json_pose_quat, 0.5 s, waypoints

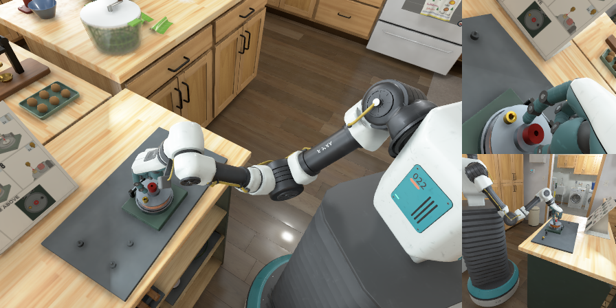R 528 -335 97, 0 0 -100, 87 -50 -1, 6, tips 0 32 125, 31 61 126, 7 45 70, -10 42 62, -22 40 56. Camera 505 149 798, -24 -59 -77, -95 31 6
{"arm": {"position": [0.528, -0.335, 0.097], "rotation": [0.002, -0.865, -0.502, 0.001], "gripper": 0.006, "thumb": [0.000, 0.032, 0.125], "index": [0.031, 0.061, 0.126], "middle": [0.007, 0.045, 0.070], "ring": [-0.010, 0.042, 0.062], "little": [-0.022, 0.040, 0.056]}}

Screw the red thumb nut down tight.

{"arm": {"gripper": 0.000, "thumb": [0.013, 0.043, 0.123], "index": [0.023, 0.050, 0.122], "middle": [0.007, 0.045, 0.069], "ring": [-0.010, 0.041, 0.061], "little": [-0.021, 0.040, 0.055]}}
